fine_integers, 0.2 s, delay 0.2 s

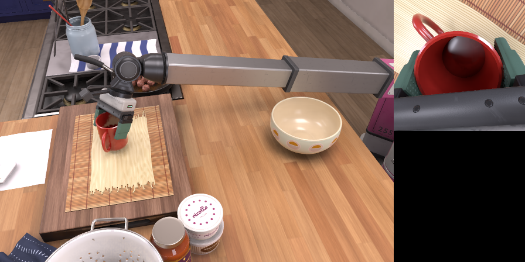R 952 -809 120, 51 -4 -86, -8 -100 0, 80. Camera 1426 -164 792, -60 -43 -67, -57 82 -2
95187,-80866,11966,30022,-1145,8330,7962

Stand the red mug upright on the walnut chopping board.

95203,-80875,11483,30025,-1151,8338,6400
